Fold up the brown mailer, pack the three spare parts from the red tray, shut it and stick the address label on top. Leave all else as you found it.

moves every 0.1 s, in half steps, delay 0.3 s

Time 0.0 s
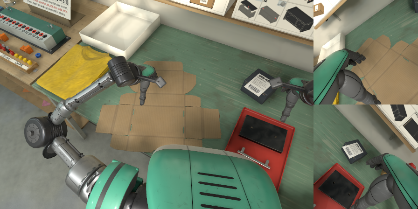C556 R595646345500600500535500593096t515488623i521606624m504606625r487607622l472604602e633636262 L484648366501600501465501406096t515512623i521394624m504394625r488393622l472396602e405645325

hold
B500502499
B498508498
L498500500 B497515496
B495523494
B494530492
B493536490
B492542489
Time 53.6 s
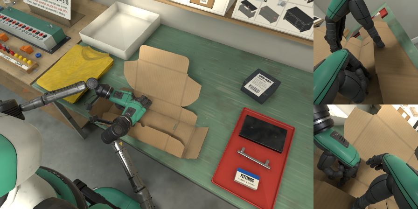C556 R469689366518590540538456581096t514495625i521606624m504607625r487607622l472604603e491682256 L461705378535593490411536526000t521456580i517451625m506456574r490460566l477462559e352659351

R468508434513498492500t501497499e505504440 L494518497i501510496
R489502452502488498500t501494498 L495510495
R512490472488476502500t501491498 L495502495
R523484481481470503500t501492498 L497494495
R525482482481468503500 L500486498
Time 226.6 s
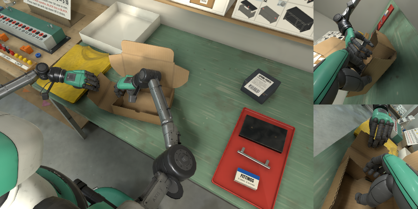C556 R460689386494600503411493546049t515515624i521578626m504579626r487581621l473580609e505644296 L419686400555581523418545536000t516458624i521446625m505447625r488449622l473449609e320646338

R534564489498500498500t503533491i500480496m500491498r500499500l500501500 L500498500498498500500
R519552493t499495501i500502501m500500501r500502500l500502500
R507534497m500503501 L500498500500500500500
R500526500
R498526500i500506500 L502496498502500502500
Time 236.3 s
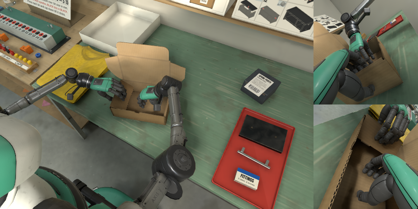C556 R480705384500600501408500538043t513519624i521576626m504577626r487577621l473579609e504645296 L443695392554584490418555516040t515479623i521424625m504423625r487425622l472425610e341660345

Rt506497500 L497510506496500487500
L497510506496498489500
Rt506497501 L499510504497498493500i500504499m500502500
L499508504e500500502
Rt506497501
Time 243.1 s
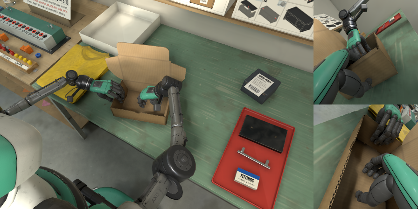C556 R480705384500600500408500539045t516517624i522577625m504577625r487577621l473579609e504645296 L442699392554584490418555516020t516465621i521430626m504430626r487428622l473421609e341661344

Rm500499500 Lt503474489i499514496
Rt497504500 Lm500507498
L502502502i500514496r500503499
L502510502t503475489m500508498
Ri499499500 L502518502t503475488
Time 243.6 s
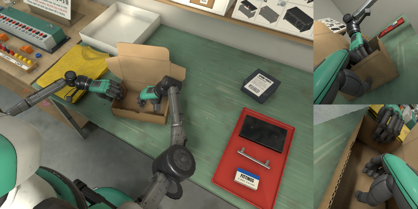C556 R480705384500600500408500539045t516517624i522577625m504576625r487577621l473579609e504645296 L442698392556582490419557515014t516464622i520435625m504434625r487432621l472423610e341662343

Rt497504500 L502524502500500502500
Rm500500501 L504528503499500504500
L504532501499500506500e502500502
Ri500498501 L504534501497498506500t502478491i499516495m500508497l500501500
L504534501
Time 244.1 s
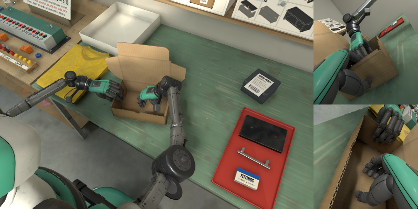C556 R480705384501600500408500539045t515517624i521577625m504576625r487577621l473579609e504645296 L441699392556582490420557516012t516462621i521435625m504434625r487432621l472421609e342662343

Rt499505500
Ri501499500
Rm500501500
L506534501498500502500
Rt500504500m500501500 L506536501497500504500
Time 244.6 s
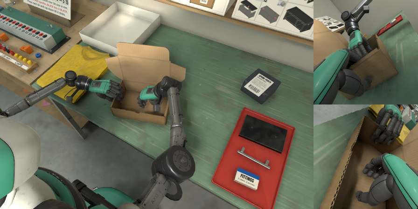C556 R480705384500600501408500539044t514517625i520576626m504576626r487577621l473579609e504645296 L441699393554584491418555516009t516460621i521436624m504436625r487433621l472420609e341661344

L506538501497500506500
Rm501502500
Ri501499500 L506538501
hold
Rt501504500
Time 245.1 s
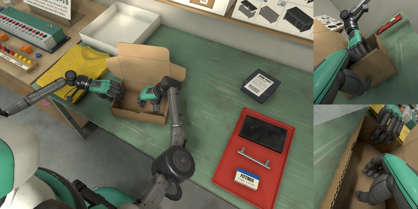C556 R480705384501600501408500539044t514518625i521576626m504576625r487577621l473579609e504645296 L441699393552585492416552517007t516459621i521437624m504437624r487434620l472420609e341660345

Rm499500500
hold
Lt502486494i500510497m500504498r500501500l500502500
Rt501503499i501498500m500499500 L506536499497500506500t500496499i500503500m500501500l500501500
L508536499499500508500t500501500i500499500m500499500r500499500l500499500
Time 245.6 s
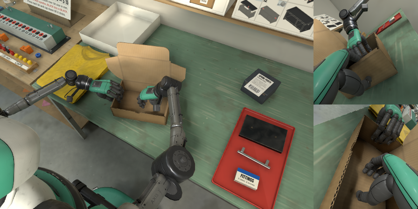C556 R480705384501600501408500539044t514518625i521577625m505577625r487577621l473579609e504645296 L441699393551585492416552517006t516459621i521438623m504438624r487434620l472420609e341660345

Rt502503499 L508536499497500506500t500502500i500498500m500498500r500498500l500498500
L506532499t500503501i500499500m500498500r500497500
Rt501504500i500499500 Lt500501500m500498500r500497500l500499500
Li500501500
Rt501504500 Lr500501500l500499501
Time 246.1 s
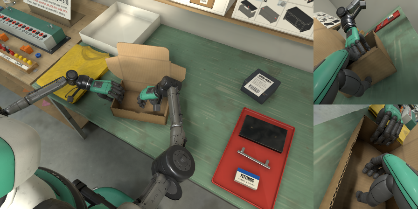C556 R480705384500600501408500539045t515517624i522576625m504577625r487577621l473579609e504646296 L442701393548587492414549517012t516462621i521434624m504436624r487433620l472417609e341660346

Li499502499
Ri499499500
Rm499499500 L502522500
Rt501504500 L502532500497500506500i500502500m500501499l500502500
L502540500499500508500r500502500
Rm500499500 Lt501497500l500504501
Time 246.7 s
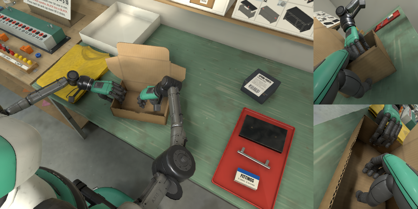C556 R480705384500600501408500539045t515517624i522576625m504577625r487577621l473579609e504645296 L442701393548587492415549517016t516464621i520433623m504433625r487432621l472413609e342660345

L500536498i500504500r500501500l500505501
Rt502504501i500498500
Rm501499500 Lt501496500l500506501
Li500505499
Lt501495500
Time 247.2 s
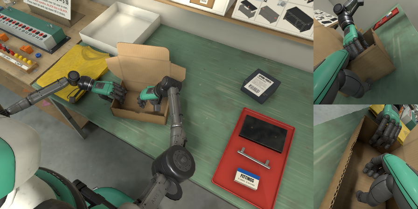C556 R480705384500600501408500538044t514517624i521577625m503577625r487577621l473579609e504645296 L442703393547588494413547518017t516465621i521432624m504434624r487433621l472414609e342660346

Li500505499
Rm500501500 L500538498495500505500t501494499i500505499
L500542498495500507500m500500501r500500499
hold
Rt503503499
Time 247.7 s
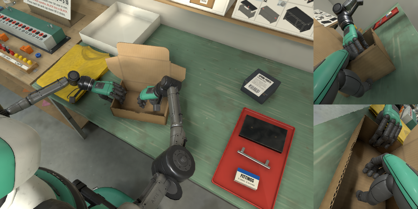C556 R480705384501600500408501539043t514518625i521577625m504576625r487577621l473579609e504645296 L442703393545589494413546518016t516465622i521433624m504434624r487433621l472415609e342660346

L500540498t500494499
Ri500497500 Lt500494498r500500501l501504501
Rt503503500 L500538498t500499500i501501501m500496500r500497501
L500530498t500507502i501495502m500493500r500494501l500498501
L500520498494500501500t499512502i501492502m500493500r500494501
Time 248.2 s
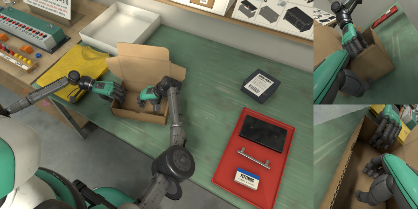C556 R480705384501600501408500539044t514517624i521576625m504577625r487577621l473579609e504645296 L442703393544590494412544518015t516464622i521434623m504434625r487432620l472415609e342659346

L498510500494500499500t499515502i500492501l500500501
Rt503503500 L496498499t499514502i500493501l501504502
L496492499t499514502i499498500r500499500
Ri499498500 L498486502t500511501i500501499
L497484504i500503499m501500500
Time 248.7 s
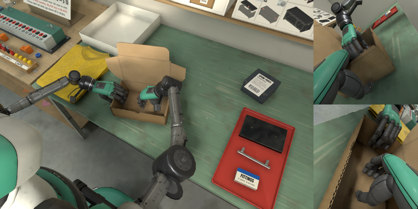C556 R480705384500600500408500538044t515517624i522576625m504577625r487577621l473579609e504645296 L443702392544589493412545518037t515476624i522424626m504426625r487425622l472412609e342659346

L497482504t500498500i500502500r501501500l501500500
Ri498498500 L500482502t500495499m501501500l500499499
Rt502503500 L500484502498500500500l500501499
L499492504t500497500l499500499
Lr499500500l500502499
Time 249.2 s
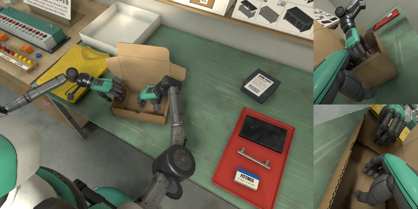C556 R480705384500600500408500538044t515517624i522576625m504577625r487577621l473579609e504645296 L442697392544589492412545517044t515484625i521425626m505425625r488425622l473414610e340657347

Lm499502500l500503500
Ri499498501 Ll500505500
Ll500505500
Ri500499501 Ll500505500
L501504504m500502500
Rt501504501 L503506507
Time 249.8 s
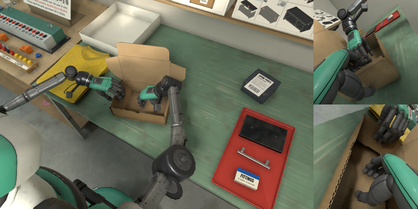C556 R480705384500600500408500538044t515517624i520575626m504577625r487577621l473579609e504645296 L442695392545589492412545517041t515481625i521425626m504425626r487425622l473420609e340657347

hold
Ri500500499
Ri500500499
Ri500500499
Rt500502500 L500506502499500494500m500502499
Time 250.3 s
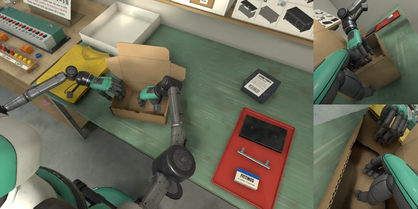C556 R480705384500600500408500538043t516518625i521576626m504577625r487577621l473579609e504645296 L442696393545589492412545517041t515481625i521425626m504426626r487425622l473423609e341657347

Ri500501500 L497514504497500483500
Rt500501499 L497516504495498481500e502516486
Rt499501499
hold
Rt499501500m500500501 L500504502500500500500m500501500
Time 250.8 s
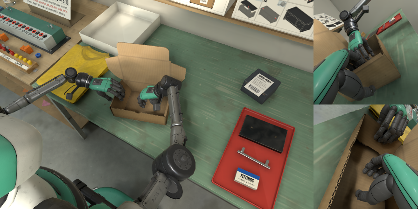C556 R480705384501600500408501539043t516519625i521576625m504577625r487577621l473579609e504645296 L442697393551585490416552516040t515481625i521425626m504426625r487425622l473423609e341659346

Lt500494500i500506500m500500501r500506500l500505500
Ri500502501 Lm500500501
Lt500494500i500501500m500500499r501500500l500505500
Rt498501500 L501502504t500494500m500500499l500499500
Lt500495500
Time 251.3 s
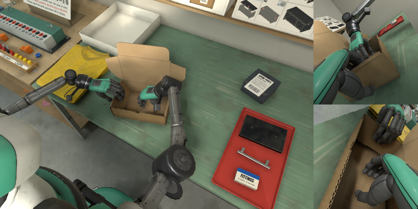C556 R480705384500600500408500539043t516518624i521575625m504576625r487577621l473579609e504645296 L442697393554584490418555516035t515477625i521429626m504426626r487428622l472426609e340660345

Ri501503501 Lt500495500
Lt500495500
Rm499501501 Lt500495500
Rm499501500 Lt500496498i500504499r500501500
Ri501504500 Lt501484494i499511498m500504499r500503499l500501500
Rt497500500 Lt503473488i499517495m500507498r500504499l500502500
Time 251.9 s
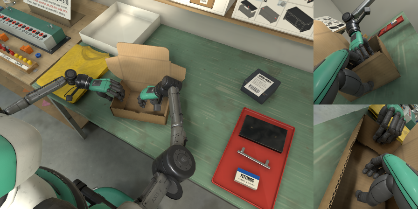C556 R480705384500600501408500539043t516518624i521575625m504576625r487577621l473579609e504645296 L442697393554584490418555516029t515470625i521426626m504426625r488425622l473425609e341660345

Rt497500501 Lt504470486i499518495m500508498r500505499
Ri500504501 Lt504473488l500503500
Rt496500501i500505501 Li500508498m500503499r500503500
Lt503475489m500502500r500503500
Li500509498m500503500l500505500
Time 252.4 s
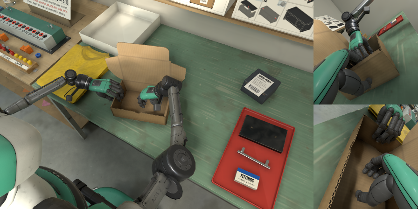C556 R480705384500600500408500539043t516518624i521575625m504576625r487577621l473579609e504645296 L441698393553584490417554516011t515462622i520438623m504433623r488430621l473424609e341660345

Rm501500501 Lt503474488r500503500
Li500510497r500503500
Rt496499500i501505501
L504502501m500502499r500503499
Rt496499499 L504512501497500491500
Ri500505500m500501500 L504520501l500505500
